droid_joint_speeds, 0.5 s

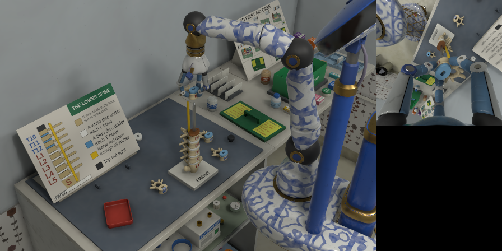R joints -1 5 7 86 0 90 19, 443 46 1196, -1 0 -100, 98 -19 -1, 34, tips 0 -13 146, 27 15 146, -27 15 146. Torso joints 521. Base. Camera -268 1214 2102, 43 -67 -61, -85 -53 -1

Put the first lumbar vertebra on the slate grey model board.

[-0.22, 0.36, 0.12, -0.44, -0.08, 0.08, 0.32, 0.88, 0.000, 0.013, -0.007, -0.020, -0.010, -0.008, 0.021, -0.013, -0.009, 0.000, 0.000, 0.000, 0.000]
